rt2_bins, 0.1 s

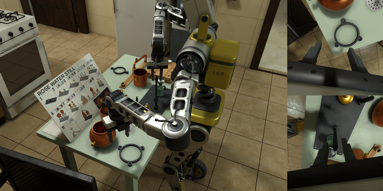R 259 -46 170, 0 0 -100, 89 45 0, 32. L 263 408 149, 0 0 -100, -62 -78 0, 66. Base. Camera -114 1033 945, 30 -72 -62, -92 -39 0

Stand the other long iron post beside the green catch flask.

0 129 125 138 129 128 130 180 128 128 128 128 128 128 103 128 128 128
